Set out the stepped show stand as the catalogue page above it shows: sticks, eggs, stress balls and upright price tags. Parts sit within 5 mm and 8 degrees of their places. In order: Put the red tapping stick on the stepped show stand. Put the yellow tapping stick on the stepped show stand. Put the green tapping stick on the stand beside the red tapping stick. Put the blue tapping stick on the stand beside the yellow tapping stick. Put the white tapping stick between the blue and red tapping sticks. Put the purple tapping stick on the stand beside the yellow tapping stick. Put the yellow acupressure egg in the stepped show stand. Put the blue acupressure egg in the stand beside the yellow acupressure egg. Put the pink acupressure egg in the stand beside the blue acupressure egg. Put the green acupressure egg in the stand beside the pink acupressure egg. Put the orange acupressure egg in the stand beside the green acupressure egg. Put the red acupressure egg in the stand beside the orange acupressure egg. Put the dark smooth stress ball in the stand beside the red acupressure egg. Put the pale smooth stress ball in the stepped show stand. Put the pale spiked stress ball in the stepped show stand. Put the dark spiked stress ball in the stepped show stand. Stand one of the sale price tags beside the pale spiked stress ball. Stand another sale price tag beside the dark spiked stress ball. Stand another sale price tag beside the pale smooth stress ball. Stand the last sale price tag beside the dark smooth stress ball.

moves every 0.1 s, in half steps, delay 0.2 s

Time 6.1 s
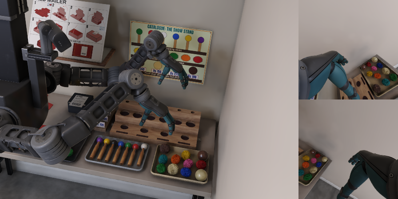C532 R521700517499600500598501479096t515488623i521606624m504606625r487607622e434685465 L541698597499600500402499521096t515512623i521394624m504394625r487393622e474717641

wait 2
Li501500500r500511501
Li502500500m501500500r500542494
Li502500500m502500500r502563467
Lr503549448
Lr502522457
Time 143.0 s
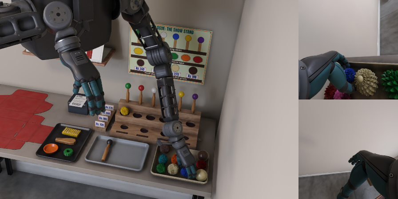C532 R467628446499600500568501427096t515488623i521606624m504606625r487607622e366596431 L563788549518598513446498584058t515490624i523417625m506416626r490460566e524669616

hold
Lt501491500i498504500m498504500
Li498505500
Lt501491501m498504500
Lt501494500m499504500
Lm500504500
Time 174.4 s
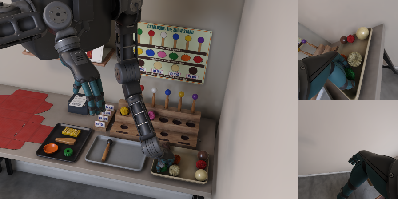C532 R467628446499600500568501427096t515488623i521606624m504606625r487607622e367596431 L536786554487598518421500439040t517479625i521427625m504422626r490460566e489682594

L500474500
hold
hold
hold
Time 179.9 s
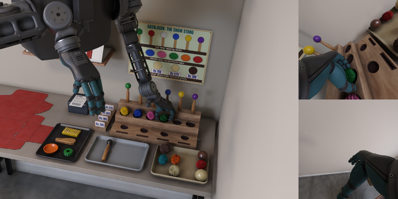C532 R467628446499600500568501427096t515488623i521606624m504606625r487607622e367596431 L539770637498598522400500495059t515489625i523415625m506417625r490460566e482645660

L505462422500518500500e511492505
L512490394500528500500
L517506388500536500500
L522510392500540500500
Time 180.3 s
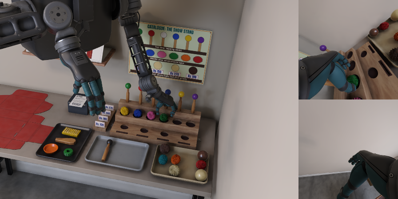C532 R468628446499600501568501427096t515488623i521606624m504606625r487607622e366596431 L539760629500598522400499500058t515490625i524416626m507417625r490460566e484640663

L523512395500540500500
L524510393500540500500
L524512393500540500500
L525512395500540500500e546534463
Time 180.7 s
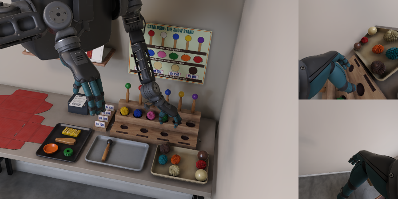C532 R467628446499600500568501427096t515488623i521606624m504606625r487607622e367596431 L543762607505598522403499526058t515490625i524416626m507417625r490460566e492647658

L523512395497540501500e545534460
L521516398497538501500e544534458
L521524409500534500500e542536453
L515530433500526500500e528532455
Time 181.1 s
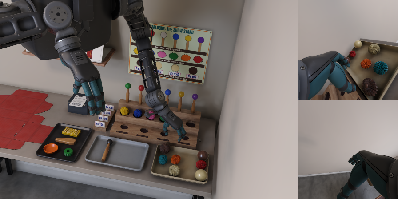C532 R467628446499600500568501427096t515488623i521606624m504606625r487607622e367596431 L549765582511598519416499555058t515490625i524416626m507417625r490460566e504656649

L508532460499514502500
L502524486499506502500
L500512496
hold
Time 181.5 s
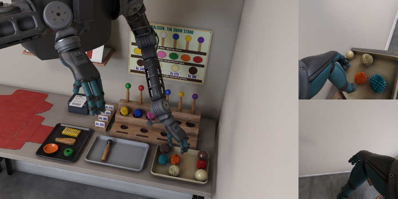C532 R468628446499600500568501427096t515488623i521606624m504606625r487607622e367596431 L552770571514598517426499567058t515490625i524416626m507417625r490460566e508661642

hold
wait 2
L502510501
L501524503
L500542500
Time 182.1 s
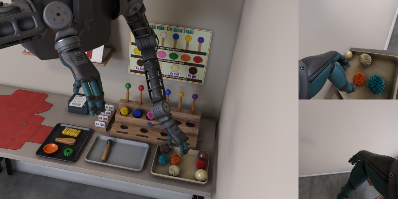C532 R467628446499600501568501427096t515488623i521606624m504606625r487607622e366596431 L552772570514598517426499567058t515490625i524416626m507417625r490460566e508662641

L498554499
L500552500
L500542500
L502532501
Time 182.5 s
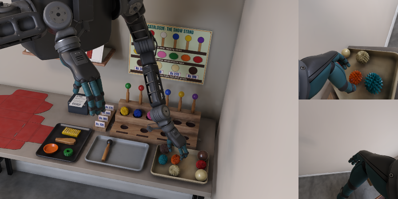C532 R467628446499600500568501427096t515488623i521606624m504606625r487607622e367596431 L552781570514598517426499567058t515490625i524416626m507417625r490460566e505667635

L500526500
L500516500501498498500
L500506500
hold
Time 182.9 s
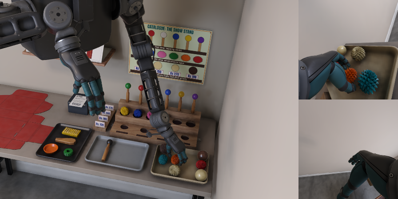C532 R467628446499600500568501427096t515488623i521606624m504606625r487607622e367596431 L552787570514598517426499567058t515490625i524416626m507417625r490460566e503670631

hold
hold
Lt501492500i498504500m498502501
hold
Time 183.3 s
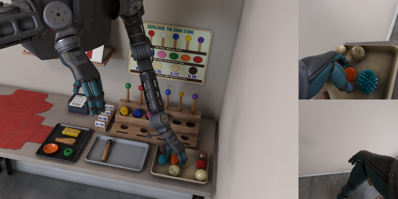C532 R467628446499600500568501427096t515488623i521606624m504606625r487607622e366596431 L552788570514598517426499567058t515490625i524416626m507417625r490460566e503670631

Lt501492500i498504500m498502501
Lt501495500i499503500m499503500
Lt501496500i499503500m499504500
Li500503500
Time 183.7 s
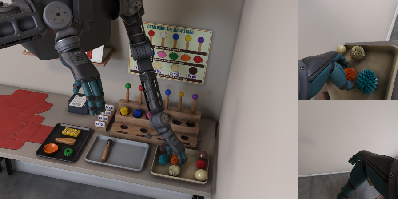C532 R467628446499600501568501427096t515488623i521606624m504606625r487607622e366596431 L552788570514598517426499567047t516481625i522421626m504419626r490460566e503670631

Li500504500m500503500
Lt500500499m500504500
Lt499501500
Lm500504500
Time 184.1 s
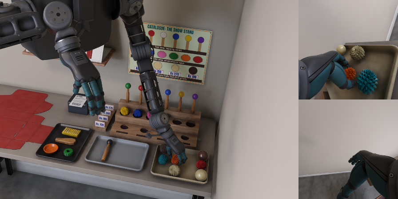C532 R467628446499600501568501427096t515488623i521606624m504606625r487607622e366596431 L552788570514598517426499567042t517480625i522423626m504423626r490460566e503670631

Lt499498500m500504499
Lt499496500i500502500m500504499
Lt499495500m501504499
L500492500
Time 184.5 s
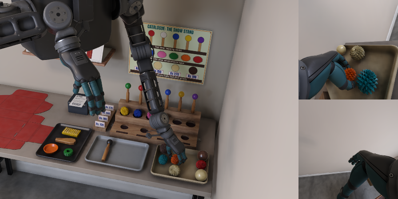C532 R467628446499600501568501427096t515488623i521606624m504606625r487607622e366596431 L552788570514598517426499567041t516482625i521425626m504426626r490460566e503670631

L500482500
L500460504
L501434509500498500500e515464552
L501422529499490502500e510452563
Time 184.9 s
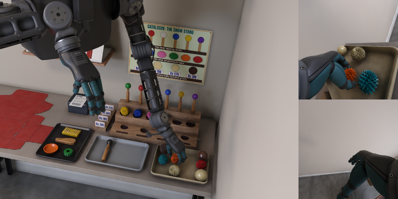C532 R467628446499600500568501427096t515488623i521606624m504606625r487607622e366596431 L552784570514598517426499567041t515482626i522426626m504427626r490460566e504668634

L504428558499478502500
L507448586500468500500
L508468599500462500500
L509480602500460500500
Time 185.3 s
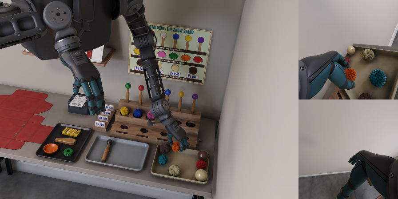C532 R468628446499600501568501427096t515488623i521606624m504606625r487607622e366596431 L553770581511598518417499556041t515482626i522426626m505427626r490460566e504658646

L511484602500460500500
L511484602501460498500e468472530
L510484604501460498500e469474528
L508486603500460500500e471474527
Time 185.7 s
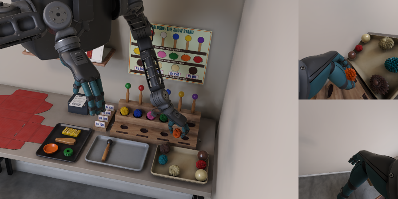C532 R467628446499600501568501427096t515488623i521606624m504606625r487607622e366596431 L554766601506598521405499531041t515482626i522426626m505427626r490460566e500651654

L511486607502462501500e479474524
L512494601502464501500
L511512592500470500500
L509524571500480500500
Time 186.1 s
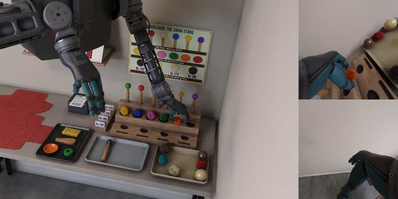C532 R467628446499600501568501427096t515488623i521606624m504606625r487607622e366596431 L556763623500598522400499505041t515482626i522426626m505427626r490460566e495646659

L507526546501490498500
L504518521
L501510507
L499502502502500501500
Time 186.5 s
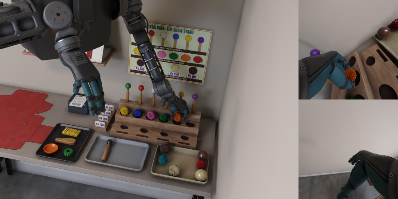C532 R467628446499600501568501427096t515488623i521606624m504606625r487607622e366596431 L558767633499598522400500495041t515482626i522426626m505427626r490460566e493647658

L500500500
hold
hold
hold
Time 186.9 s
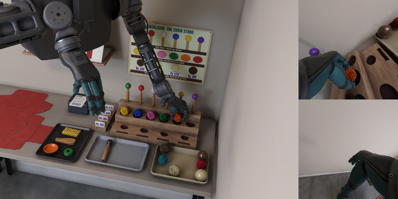C532 R467628446499600500568501427096t515488623i521606624m504606625r487607622e367596431 L557768633499597522400500495041t515482626i522426626m505427626r490460566e493648658

L502508501t499499500m500501500
L502518501t499500500
L503522499
L501520498t499500500
Li500502500
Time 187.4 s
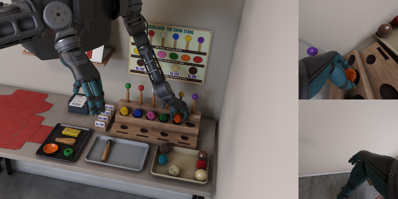C532 R467628446499600500568501427096t515488623i521606624m504606625r487607622e367596431 L558770634499597522400500495042t515483626i522426626m504426626r490460566e493649657

hold
Lt500498500i500501500
hold
Lt500499500
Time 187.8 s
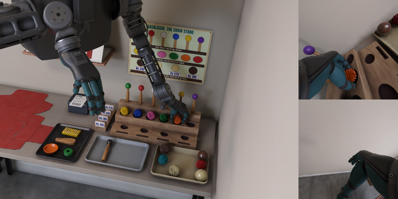C532 R467628446499600500568501427096t515488623i521606624m504606625r487607622e367596431 L558772633499597522400500495042t514483626i521427626m504427626r490460566e493651655

Lt499503500i500498500m500499500
hold
Lt500504500
Lt500504500i500498500m500499500
Lm500499500
Lt499503500i500498500m500499500
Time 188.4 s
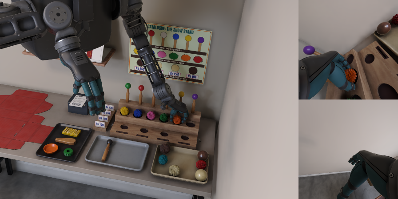C532 R467628446499600501568501427096t515488623i521606624m504606625r487607622e367596431 L558772633499597522400500495047t514488626i521425626m504426626r490460566e493651655

Lt499503500i500498500m500499500
Li500498500m500499500
L500502500i500498500m500499500
Lt500501500i500498500m500499500
Lm500499500
Lm500499500
Li500498500m500499500
L500498500t502504499i502493500m502493499
L500488500t502508499i502494500m502494499
L501472498t502501500i502499500m501499499r500500499
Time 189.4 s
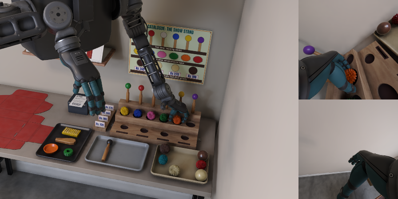C532 R467628446499600501568501427096t515488623i521606624m504606625r487607622e367596431 L558772633499597522400500495054t513492626i521423625m504423626r490460566e493651655

L498448488t501492500i500506499m500505499r500500497
L497434471500502500500t500499499i501499500m500499500r500500501
L503450436503512499500t500504499i500497500m500497500r500500501e513482510
L516480405505524498500t500499499i500495500e523514486
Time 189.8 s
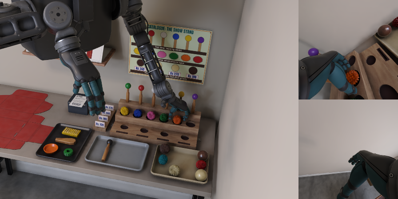C532 R467628446499600501568501427096t515488623i521606624m504606625r487607622e366596431 L558765632499597522400500495055t515492625i523421625m506421625r490460564e494644660

L526502387507534499500i500498500m500498500e537536470
L534508389508538497500t500495500
L537512392508540497500
L535514391508540497500
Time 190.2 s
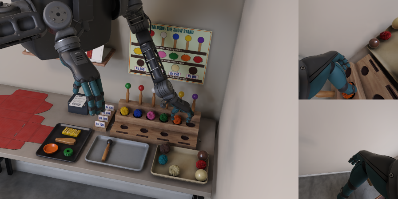C532 R467628446499600500568501427096t515488623i521606624m504606625r487607622e367596431 L561761613504596526401501513060t515491624i523416625m506417625r490460566e501649655

L537512392507538499500
L534512393507538499500
L536512394508540497500
L536514396508540497500e536534441
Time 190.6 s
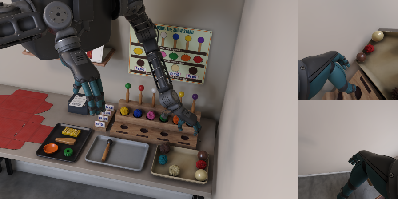C532 R467628446499600500568501427096t515488623i521606624m504606625r487607622e367596431 L569764592513595529408501539059t515490624i524416625m506416625r490460566e511657645

L532522403507536499500e528534438
L527530416505530498500
L517532444503520499500
L509528473500510500500
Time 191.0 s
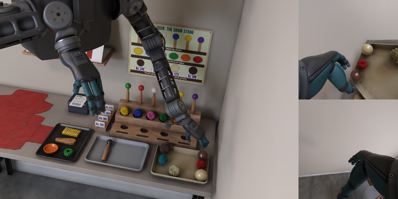C532 R467628446499600500568501427096t515488623i521606624m504606625r487607622e367596431 L576767571522593530422499562059t515490624i524416625m506416625r490460566e517664633

L502518494500504500500
hold
hold
hold
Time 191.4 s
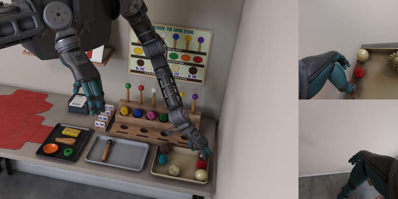C532 R467628446499600500568501427096t515488623i521606624m504606625r487607622e367596431 L578772566525592529426499568059t515490624i524416625m506416625r490460566e517666629

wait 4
L501500503
hold
hold
hold
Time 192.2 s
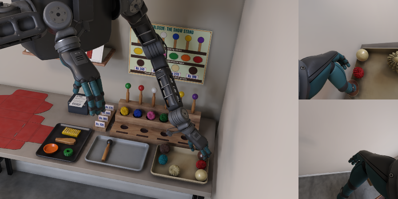C532 R467628446499600501568501427096t515488623i521606624m504606625r487607622e366596431 L578772566525592529426499567059t515490624i524416625m506416625r490460566e517666629

L504510495
L511524489
L519544482500498500500
L521558481
L512552488
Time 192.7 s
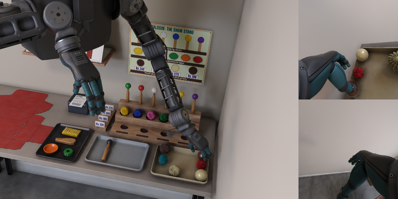C532 R467628446499600501568501427096t515488623i521606624m504606625r487607622e366596431 L579774566525592529426499567059t515490624i524416625m506416625r490460566e517667626

L501534498
L492516509
L488506512
L488502512
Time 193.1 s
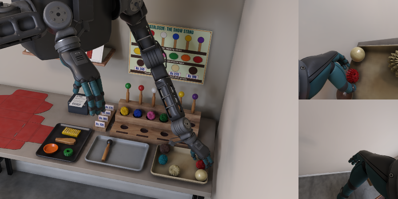C532 R467628446499600500568501427096t515488623i521606624m504606625r487607622e367596431 L582784563525592529426499567059t515490624i524416625m506416625r490460566e516672616

L489504511
L490508509
L491514507
L494514504
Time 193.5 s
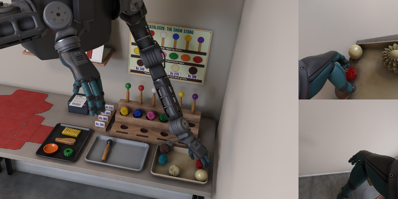C532 R467628446499600501568501427096t515488623i521606624m504606625r487607622e366596431 L579785566525592529426499567059t515490624i524416625m506416625r490460566e515672617

L497510503
hold
L499502502
hold
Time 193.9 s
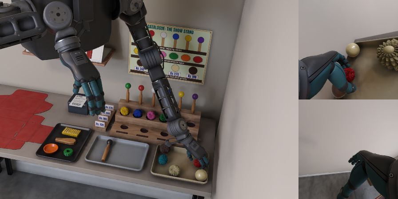C532 R467628446499600500568501427096t515488623i521606624m504606625r487607622e366596431 L578787566525592529426499567059t515490624i524416625m506416625r490460566e514673616

hold
hold
Lt501492500i498503500m498502501
hold
Lt501492500i498503500m498502500
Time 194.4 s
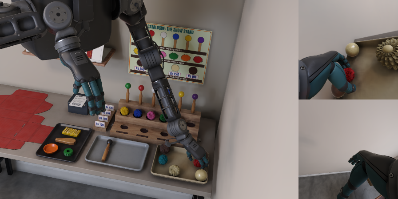C532 R467628446499600501568501427096t515488623i521606624m504606625r487607622e366596431 L578788566525592529426499567059t515490624i524416625m506416625r490460566e514673616

Lt501494500i499503500m499503500
Li500503500m500503500
Lt500496500i500503500
Lt500495500i500503500m500503500
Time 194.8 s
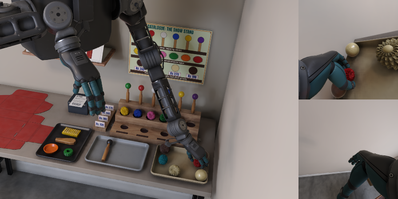C532 R467628446499600501568501427096t515488623i521606624m504606625r487607622e366596431 L578788566525592529426499567046t516480625i521421625m504419626r490460566e514673616

Li500503500
hold
hold
Lt499497500
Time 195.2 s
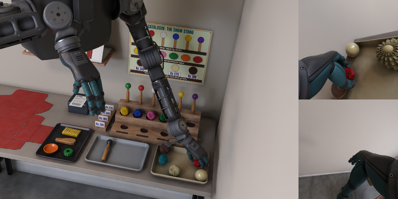C532 R467628446499600501568501427096t515488623i521606624m504606625r487607622e366596431 L578788566525592529426499567044t517480625i521422625m504419626r490460566e514673616

hold
hold
hold
hold
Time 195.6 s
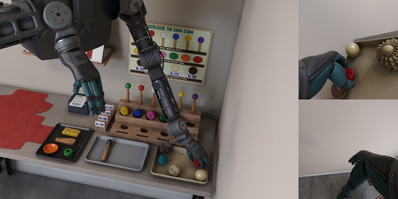C532 R467628446499600500568501427096t515488623i521606624m504606625r487607622e366596431 L578788566525592529426499567044t516480625i521423626m504420626r490460566e514673616

hold
hold
L500488500
L500476500
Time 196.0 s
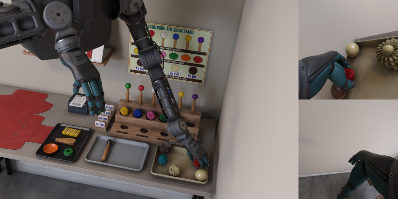C532 R467628446499600500568501427096t515488623i521606624m504606625r487607622e366596431 L578788566525592529426499567044t516480625i521423626m504420626r490460566e514673616

L501468503
L500468500
L498480499
L500492500
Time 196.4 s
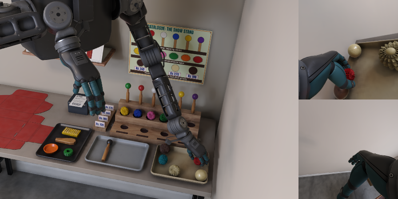C532 R467628446499600501568501427096t515488623i521606624m504606625r487607622e366596431 L578783567525592529426499567044t516480625i521423626m504420626r490460566e515671621

hold
hold
L500486500
L500472504500498500500
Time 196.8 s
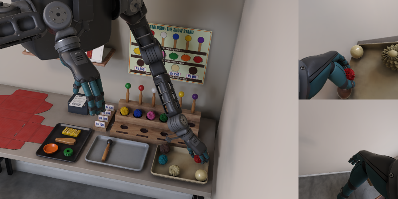C532 R467628446499600501568501427096t515488623i521606624m504606625r487607622e366596431 L578781567525592529426499567044t516480625i521423626m504420626r490460566e515670622

L500452522500490500500e501478544
L498442540500482500500e496472555
L497452559500472500500
L498472571500464500500
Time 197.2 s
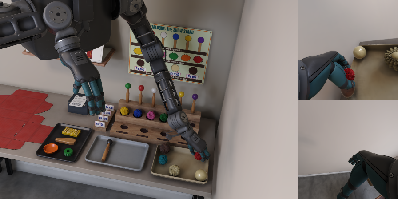C532 R467628446499600501568501427096t515488623i521606624m504606625r487607622e366596431 L578776568524592530424499565044t516480625i521423626m504420626r490460566e516668627

L498486575500460500500
L498488577502458501500
L498486577502458501500
L498488577500460500500
